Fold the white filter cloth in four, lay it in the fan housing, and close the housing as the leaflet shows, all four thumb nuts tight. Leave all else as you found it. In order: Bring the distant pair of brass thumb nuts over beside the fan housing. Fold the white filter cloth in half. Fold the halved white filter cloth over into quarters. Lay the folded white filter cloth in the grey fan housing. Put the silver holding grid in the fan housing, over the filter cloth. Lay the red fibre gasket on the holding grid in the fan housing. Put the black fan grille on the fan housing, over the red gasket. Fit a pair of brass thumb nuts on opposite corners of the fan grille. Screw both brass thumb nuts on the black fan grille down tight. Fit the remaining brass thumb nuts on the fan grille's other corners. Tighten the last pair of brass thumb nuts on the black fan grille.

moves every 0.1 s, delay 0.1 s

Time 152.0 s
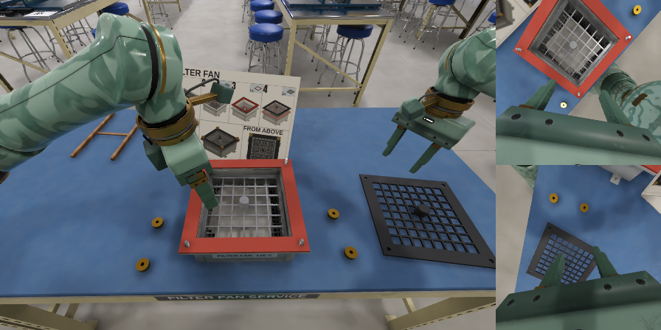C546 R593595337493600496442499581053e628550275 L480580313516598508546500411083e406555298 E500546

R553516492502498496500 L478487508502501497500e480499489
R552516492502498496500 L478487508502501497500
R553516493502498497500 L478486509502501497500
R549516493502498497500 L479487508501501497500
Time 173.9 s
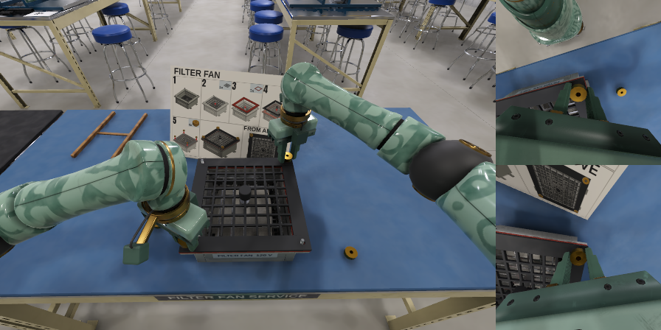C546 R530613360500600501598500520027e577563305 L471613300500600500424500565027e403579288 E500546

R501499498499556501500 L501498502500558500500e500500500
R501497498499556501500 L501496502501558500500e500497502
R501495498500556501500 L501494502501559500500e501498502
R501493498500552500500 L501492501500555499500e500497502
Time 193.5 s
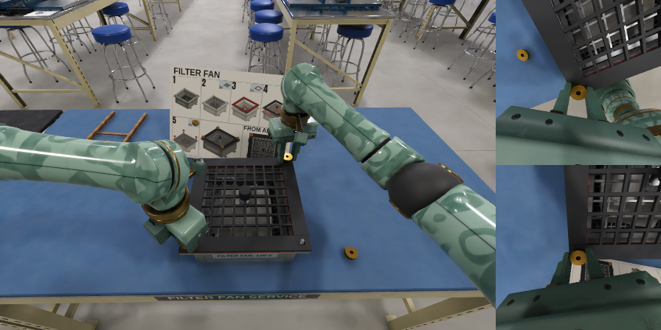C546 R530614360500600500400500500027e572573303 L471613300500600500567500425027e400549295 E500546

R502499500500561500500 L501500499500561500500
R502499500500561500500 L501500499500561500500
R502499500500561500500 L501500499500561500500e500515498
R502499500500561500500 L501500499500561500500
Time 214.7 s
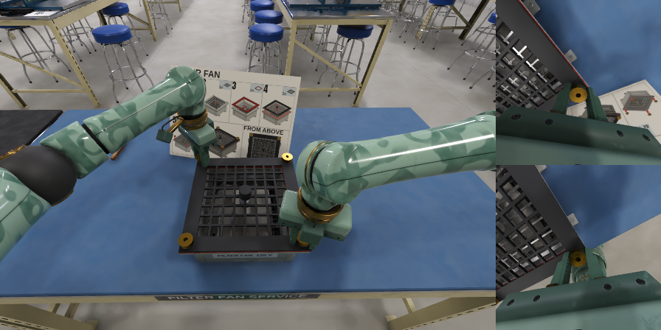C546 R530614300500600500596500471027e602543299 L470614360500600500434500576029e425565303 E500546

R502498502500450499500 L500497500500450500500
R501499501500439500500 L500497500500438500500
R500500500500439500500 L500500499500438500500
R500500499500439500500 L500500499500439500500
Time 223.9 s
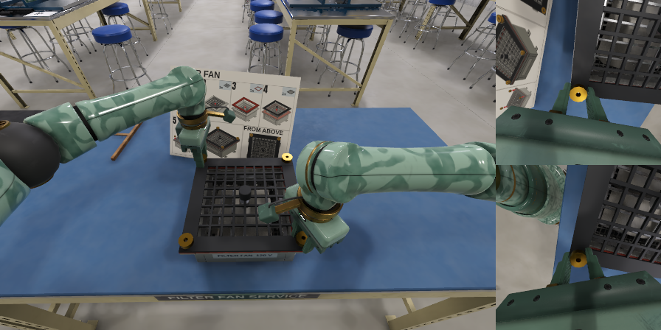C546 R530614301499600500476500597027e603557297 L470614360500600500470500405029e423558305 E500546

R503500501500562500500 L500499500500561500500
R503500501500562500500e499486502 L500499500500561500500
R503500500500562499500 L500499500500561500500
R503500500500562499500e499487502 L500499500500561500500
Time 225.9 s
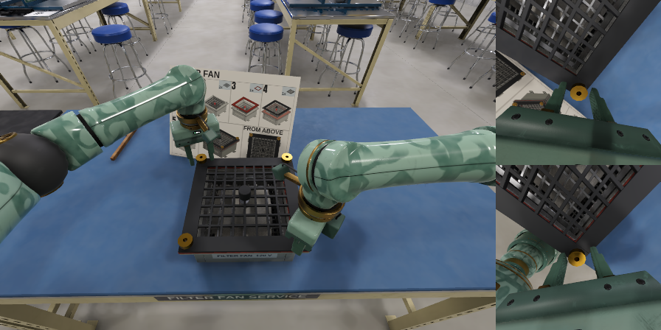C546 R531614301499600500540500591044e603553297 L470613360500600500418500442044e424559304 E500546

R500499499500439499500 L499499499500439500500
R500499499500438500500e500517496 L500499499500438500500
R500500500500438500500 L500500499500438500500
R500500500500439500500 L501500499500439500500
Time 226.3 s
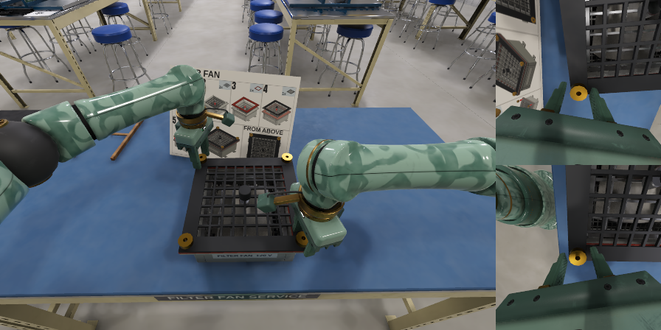C546 R531614301500600500453500588044e603559296 L470614360500600500495500400044e423555305 E500546

R499500499500439500500 L500500500500439500500
R499500499500439500500 L499499500500439500500
R500500499500439500500e499516496 L500499499500439500500
R500499499500439500500 L500499499500439501500
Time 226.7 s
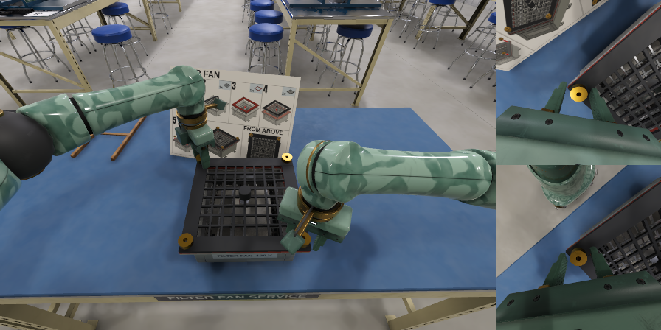C546 R531614301500600500402500519044e603565295 L469614360500600500575500433044e423551305 E500546

R500500500500439500500 L500499499500439501500
R500500500500439500500e497517495 L500499499500439500500
R500500499500439500500 L500499499501439500500
R500499499500439500500 L500500500500439500500
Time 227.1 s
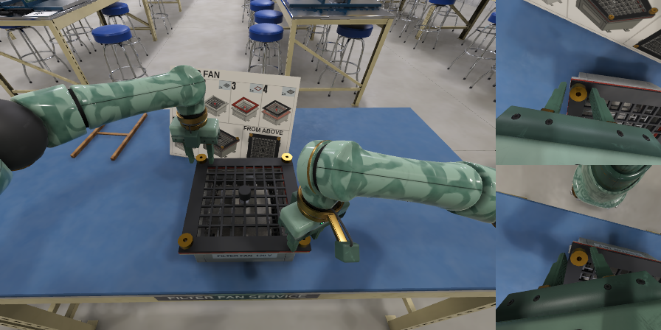C546 R531614301500600500424500435044e602572293 L470614360500600500599500516044e423547306 E500546

R500500499500439500500e495517495 L500500500500439500500e503487501
R500500500500439500500 L499500499500439500500
R500500500500439500500 L500499499500439500500
R500499500500447500460e494515495 L500499499500447500460
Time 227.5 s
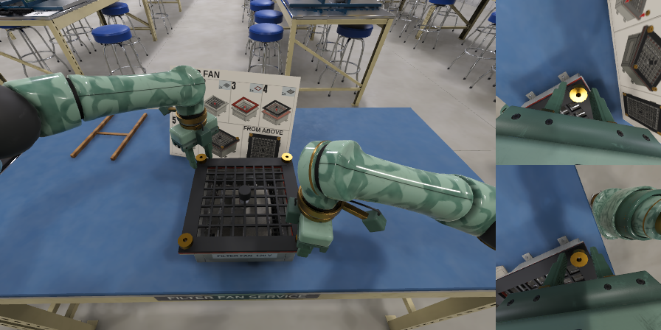C546 R531614301500600500503500400044e600578291 L470614360501600500549500587044e424542306 E500546

R500500499500489500460 L500499500500488501460
R500500500501534499471 L500499499500533500466
R500500500501557499500e505484506 L500499499500557499500
R500500501501562500500 L499500500500562500500
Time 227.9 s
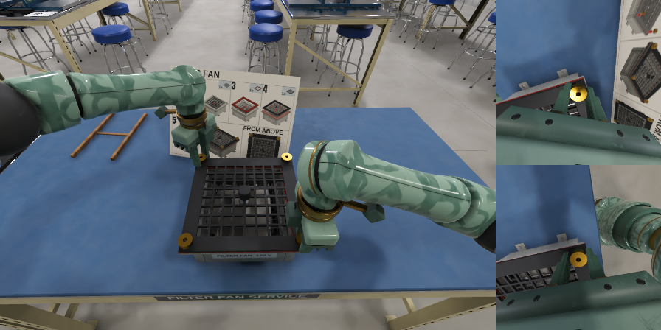C546 R531614301500600500479500402029e600576292 L470613360500600500568500573027e424543306 E500546

R500500501501563500500 L500499500500562500500
R500500501501562500500e504484505 L500499500500561499500
R501500501500562500500 L500499500499562499500
R501500501500562500500 L500499500499561500500e500508499
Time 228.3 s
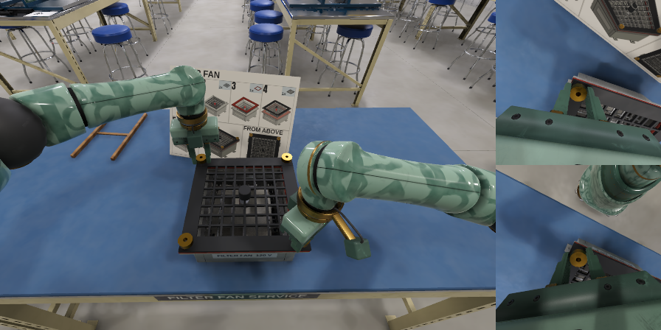C546 R531614301500600499411499455029e602570294 L470614360500600500600500491027e423549306 E500546

R501500501501563499500 L500499500500561500500
R501500502501563499500e502483505 L500499500500561500500
R501500502501562499500 L500499500500561500500
R502500502501562499500e501486503 L500499500500561500500
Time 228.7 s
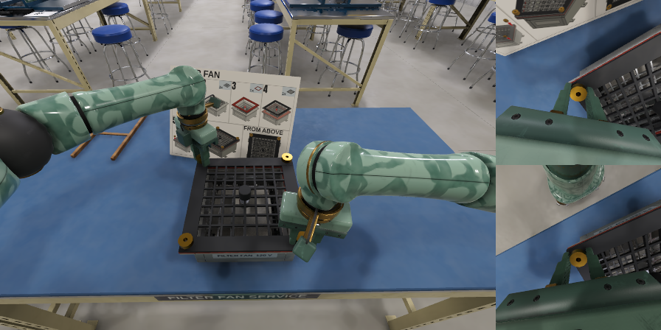C546 R530614301500600500409500542029e603563296 L470614360499600500556500417027e423553305 E500546

R502500501501563500500 L500499500499562499500
R502500501500563500500 L500499500499561500500
R502500501500562500500 L500499500500561500500
R502500501500562499500e500486503 L500499500500561500500
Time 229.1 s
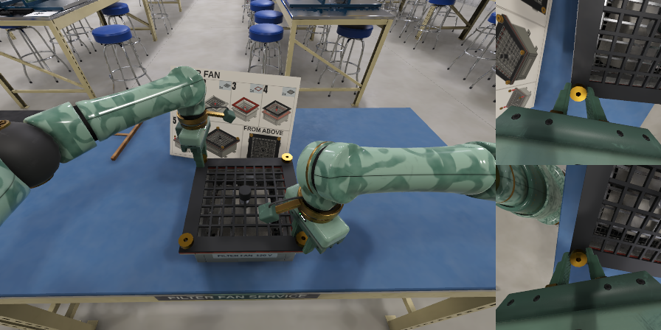C546 R530614301499600500476500597029e603557297 L470614360500600500470500405027e423557305 E500546

R502500501500562499500 L500499500500562500500
R502500501500563499500 L500499500500562500500
R502500501500563499500 L500499500500561500500
R502500500501562499500e500487502 L500499500500561500500e501505500
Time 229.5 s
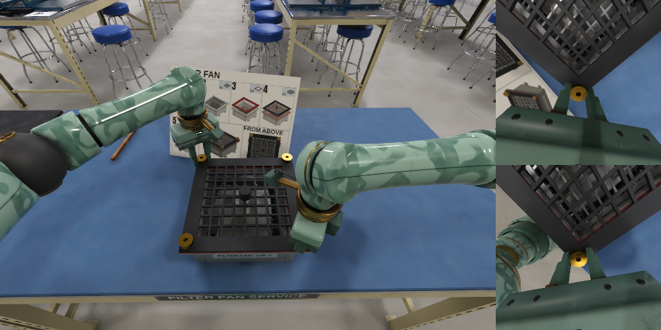C546 R530614301500600500561501579029e602551298 L470614360500600500407500464027e424562304 E500546

R502500500501562500500 L500499500500561500500
R502500500500562500500 L500499500500561500500
R502500500500562500500 L500499500500561500500
R502500500500559500500 L500499500499558500500
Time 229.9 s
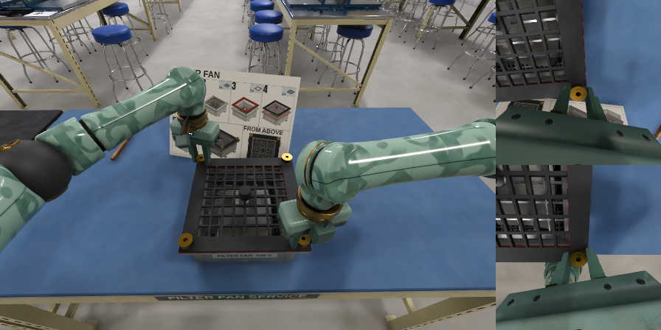C546 R530614301500600500600500502029e602546299 L470614360500600501413500549029e425564303 E500546

R502500500500538499500 L500499500500538500500
R502499500500515499500 L500499500500515500500
hold
hold
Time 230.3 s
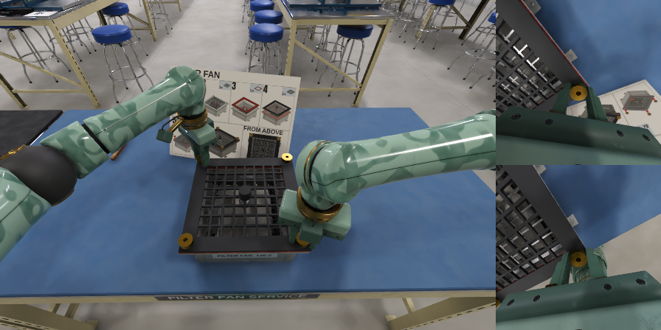C546 R530614301500600500595500470029e601543299 L470614360501600500434500575029e425565303 E500546

R502499500500513500500e502500499 L499499500500511500500
R502499500500522500500 L499499500500521500500
R502500500500517499500 L499500500500517501500
R501500500500507499500 L499500500
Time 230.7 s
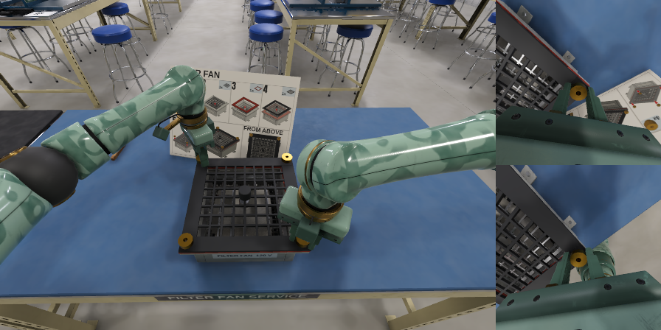C546 R531614301500600500587500451028e601543299 L470614360500600500451500587029e426566303 E500546

R501500499
hold
R501500499500502500500 L499500500500501500500
R501500499500512500500 L499500500500511500500
R501500499500521500500 L499500500500519500500
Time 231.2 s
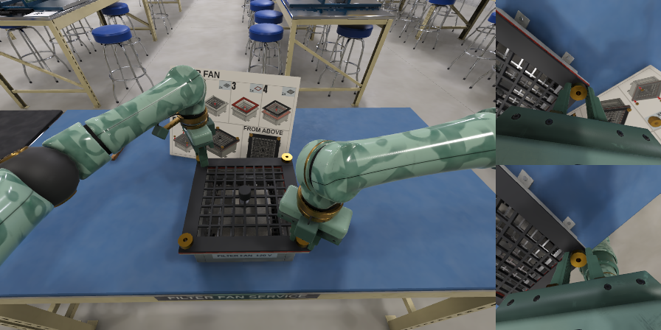C546 R530614301500600500585500448027e601542299 L470614360500600500455501589028e426566303 E500546

R501500500500517499500 L500500500501515500500
R501500500500508499500
hold
L499500500
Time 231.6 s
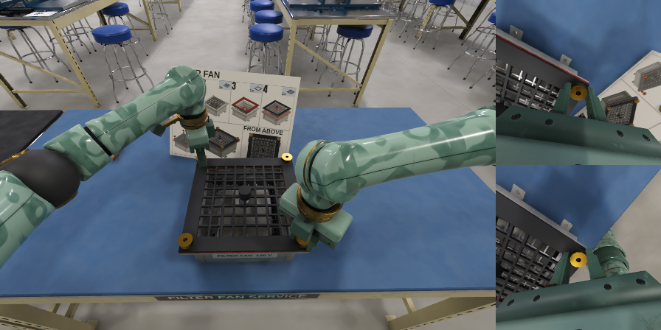C546 R531614301500600500575500434028e601541299 L470614360500600500470500595028e426567303 E500546

L499500500500497500516
L499499500500476500500
L501499500500454500500
L501499499500443500500
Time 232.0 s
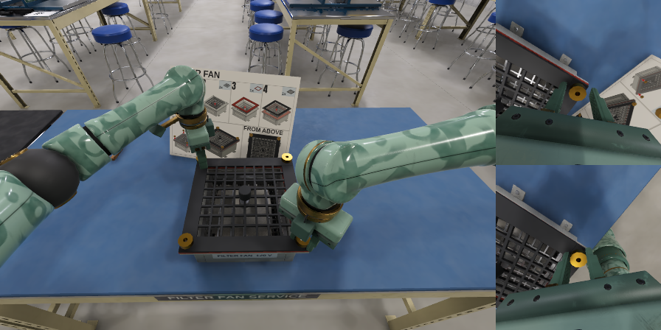C546 R531614301500600500575500434028e601541299 L469614360500600500449500586044e425566303 E500546

L500500499500441500500
L500499499500440500500
L501499499500440500500
L501499500500441500500
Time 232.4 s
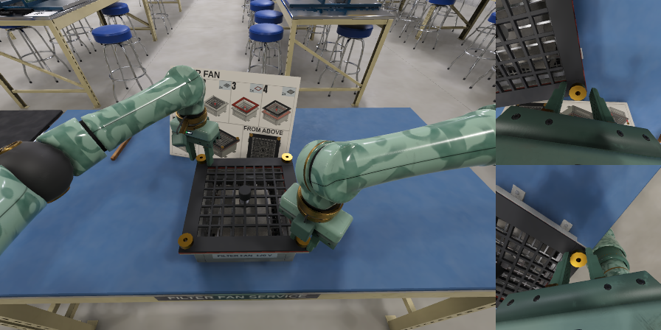C546 R531614301500600500575500434028e601541299 L470614360500600500401500516044e424563304 E500546

L500500500500448500460
L499500499500484500460
L500499499500524500460
L500499499500544500500e501503500
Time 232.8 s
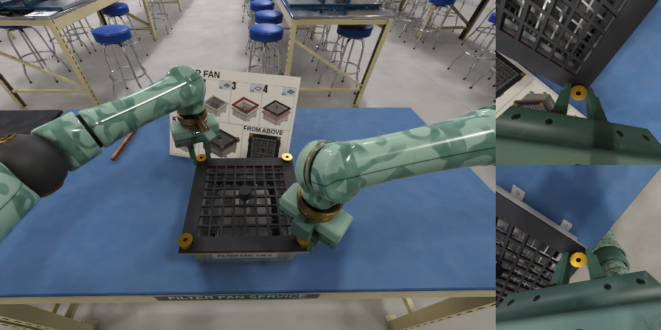C546 R531614301500600500575500434028e601541299 L470614360500600500404500471029e424562304 E500546

L500499500500549500500
L500500500500549500500
L500500500500548500500
L500500499500548500500
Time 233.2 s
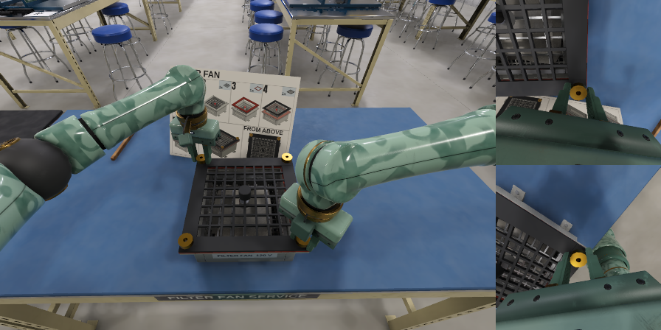C546 R531614301500600500575500434028e601541299 L470614360500600500408500539028e425564303 E500546

L500500500500545500500
L500500500500529500500
hold
hold
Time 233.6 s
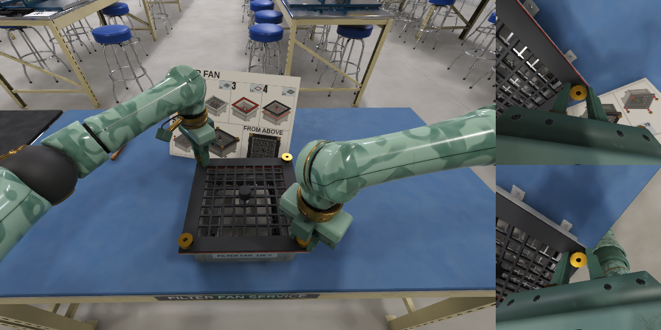C546 R531614301500600500575500433028e601541299 L470614360500600500439500579029e426566303 E500546

hold
L499500500500512500500
L499500500500521500500
L499500500500516500500
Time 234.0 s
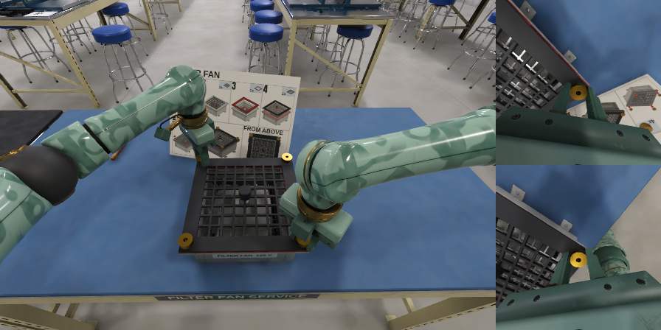C546 R531614301500600500575500433028e601541299 L470614360501600500449500586029e426566303 E500546

hold
L500499500500501500500
hold
L500499500501502500500
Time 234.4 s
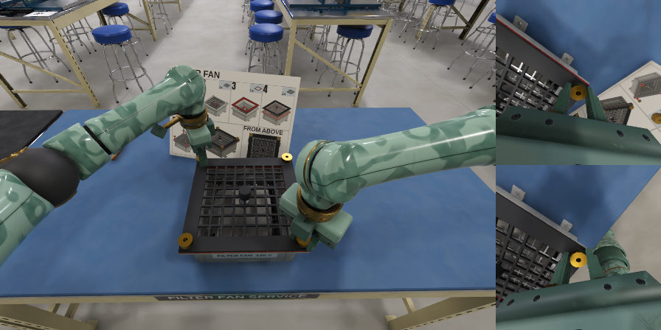C546 R531614301500600500575500433028e601541299 L470614360500600500458501591027e426566303 E500546

L500499500501511500500
L500499500500520500500
L500499500500517500500
hold
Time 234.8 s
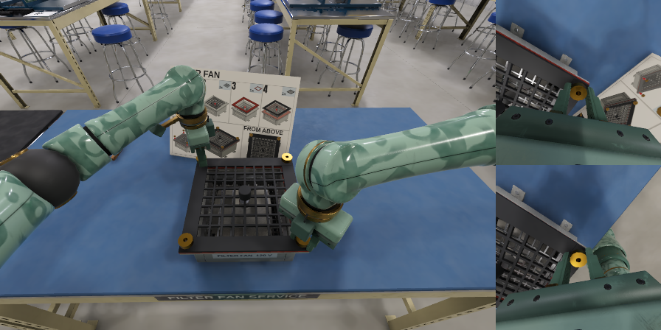C546 R531614301500600500575500433028e601541299 L470614360501600500473500596029e426567303 E500546

hold
R501500500500501500527 L499500500500501501526
hold
hold
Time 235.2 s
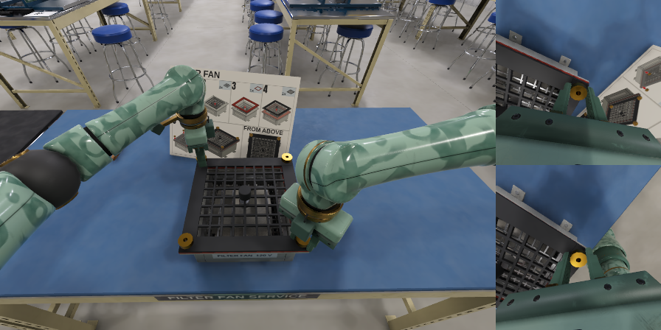C546 R531614301500600500574500433044e601541299 L469614360500600500476500597053e426567303 E500546

L501499500
R500497499 L500496500
R500482499 L500482500
R501466500 L499467499
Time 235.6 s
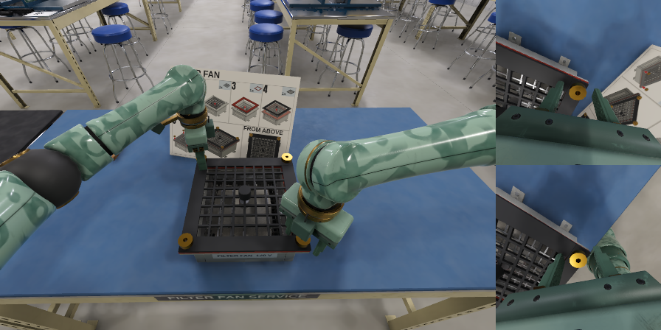C546 R531613301500600500574500433055e601539299 L469613360500600500477500597055e426565303 E500546

R506460500 L494460496
R514463501 L487463493
R522468504e523484482 L480469490
R528473505e527490479 L475473488
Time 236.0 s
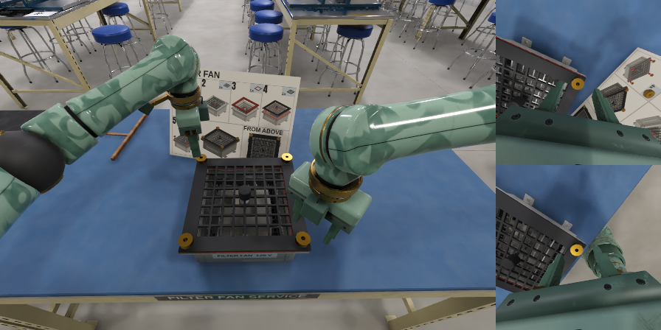C546 R535597302500600500574500433055e607529293 L466597358500600500477500597055e419557303 E500546

R532475506 L471474486
R534475506 L469474486
R534475507 L468476485
R532477507 L470477486
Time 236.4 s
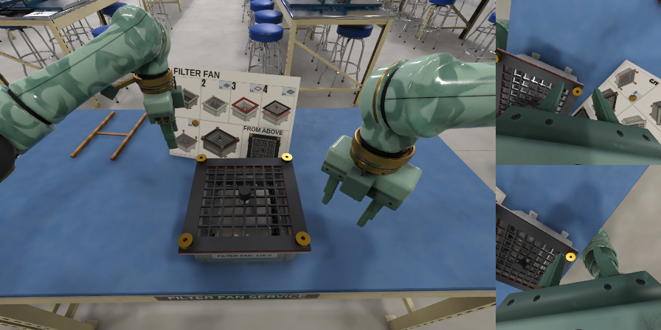C546 R549587305500600500574500433055e619525282 L454586353500600501477500597055e407550299 E500546

R521486504 L481485491
R508495501
L499500500
hold
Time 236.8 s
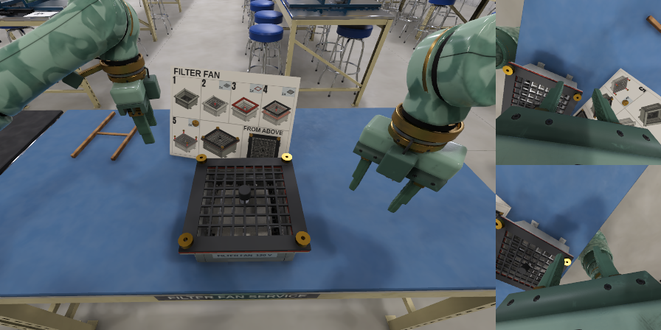C546 R556582306500600500574500433055e622525278 L447581350500600500477500597055e403548297 E500546

hold
hold
L500499499
hold
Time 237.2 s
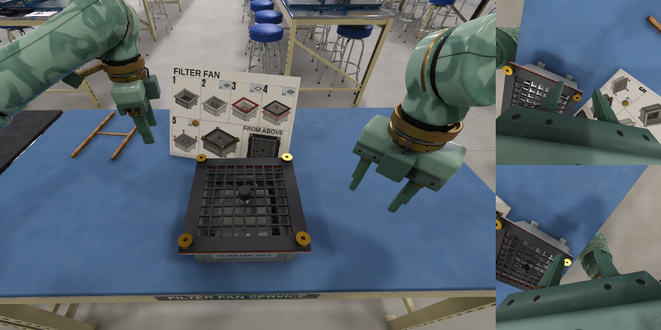C546 R556582306500600500574500433055e622525278 L447581350500600500477500597055e403548297 E500546

hold
hold
hold
hold
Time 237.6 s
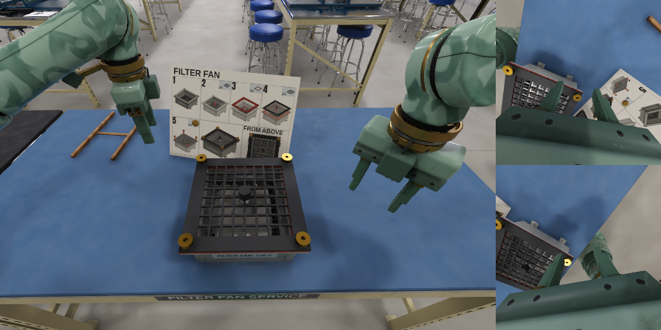C546 R556582306500600500574500433055e622525278 L447581350500600500477500597055e403548297 E500546

hold
hold
hold
hold
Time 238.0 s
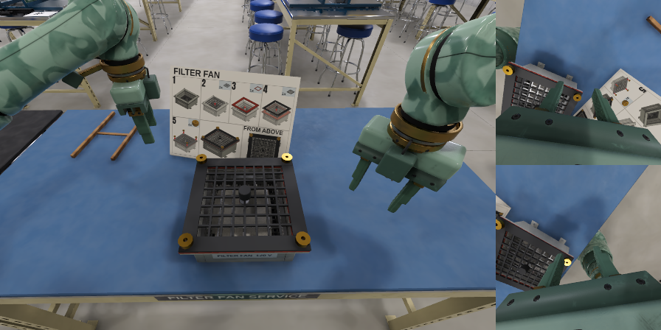C546 R556582306500600500574500433055e622525278 L447581350500600500477500597055e403548297 E500546

done
